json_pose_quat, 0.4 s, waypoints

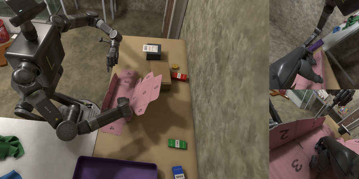R 476 -131 -3, -1 8 -100, -22 97 8, 12, tips 16 29 103, 17 68 107, 7 43 73, -10 40 65, -21 39 58. L 379 88 137, -1 -53 -85, 2 85 -53, 65, tips 15 7 124, 15 -101 125, 7 -43 75, -10 -40 66, -22 -39 60. Base. Camera 605 -732 1053, -4 58 -81, 100 9 1
{"right": {"position": [0.476, -0.131, -0.003], "rotation": [0.003, 0.113, -0.993, -0.039], "gripper": 0.012, "thumb": [0.016, 0.029, 0.103], "index": [0.017, 0.068, 0.107], "middle": [0.007, 0.043, 0.073], "ring": [-0.010, 0.040, 0.065], "little": [-0.021, 0.039, 0.058]}, "left": {"position": [0.379, 0.088, 0.137], "rotation": [0.003, -0.010, -0.961, 0.276], "gripper": 0.065, "thumb": [0.015, 0.007, 0.124], "index": [0.015, -0.101, 0.125], "middle": [0.007, -0.043, 0.075], "ring": [-0.010, -0.040, 0.066], "little": [-0.022, -0.039, 0.060]}, "base": [0.000, 0.000, 0.000]}

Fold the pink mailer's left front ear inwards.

{"right": {"position": [0.474, -0.132, -0.014], "rotation": [0.008, 0.114, -0.992, -0.042], "gripper": 0.016, "thumb": [0.017, 0.025, 0.106], "index": [0.017, 0.069, 0.107], "middle": [0.007, 0.044, 0.073]}, "left": {"position": [0.381, 0.111, 0.094], "rotation": [0.015, -0.036, -0.922, 0.386], "ring": [-0.010, -0.040, 0.067], "little": [-0.021, -0.039, 0.059]}}
